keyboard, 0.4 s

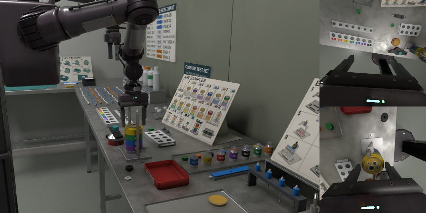R -102 324 1094, 0 100 0, -94 0 -35, 72. L -232 88 1461, 0 100 0, 43 0 -90, 110. Base. Camera 454, 0 23 97, 100 -1 0

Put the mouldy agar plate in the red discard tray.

R> x5
